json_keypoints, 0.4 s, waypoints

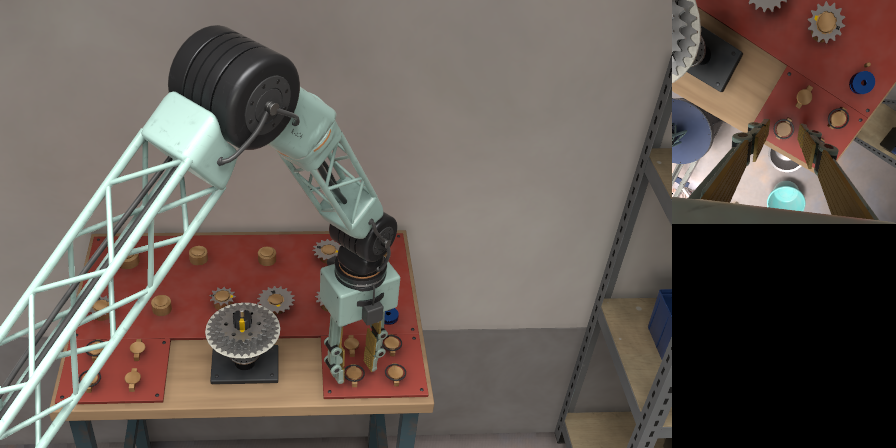R 589 -547 41, 0 0 -100, 41 -91 0, 57. Base. Camera -514 -428 1343, 76 -5 -65, -4 -100 3
{"arm": {"points": [588.9, -547.7, 160.8, 573.0, -512.2, 40.9, 604.5, -582.8, 40.8]}, "base": [0.0, 0.0, 0.000]}

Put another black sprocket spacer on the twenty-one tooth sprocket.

{"arm": {"points": [589.1, -547.7, 153.8, 573.3, -512.3, 33.8, 604.8, -582.9, 33.8]}, "base": [-0.4, 0.0, 0.000]}
